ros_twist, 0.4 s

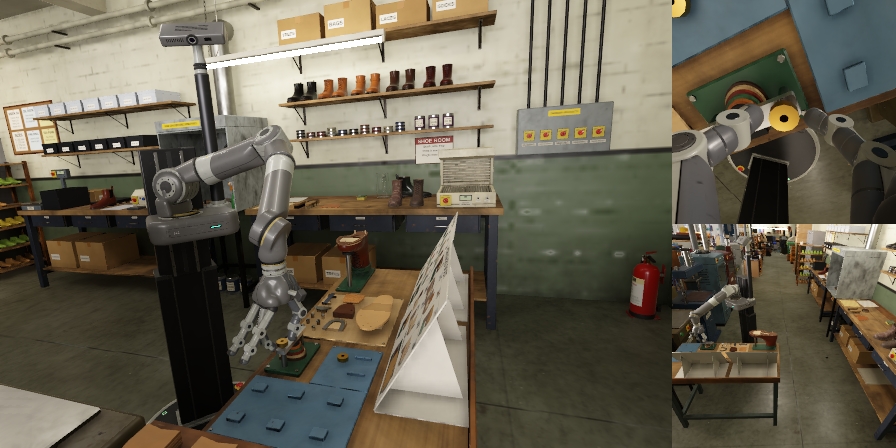R 624 133 892, 0 0 -100, 26 -96 0, 38, tips 0 -32 176, 30 125 157, 0 30 178, -30 122 160. Base. Camera 1471 -145 1367, -86 46 -21, 49 87 -7

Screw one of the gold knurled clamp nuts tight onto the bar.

twist: {linear: {x: 0.001, y: 0.001, z: 0.001}, angular: {x: 0.00, y: 0.00, z: 2.13}}
gripper: {position: 0.038}
thumb: {thumb_x: 0.000, thumb_y: 0.000, thumb_z: 0.000}
index: {index_x: 0.000, index_y: 0.000, index_z: 0.000}
middle: {middle_x: 0.000, middle_y: 0.000, middle_z: 0.000}
ring: {ring_x: 0.000, ring_y: 0.000, ring_z: 0.000}
cmd_vel: {linear: {x: 0.000, y: 0.000}, angular: {z: 0.000}}
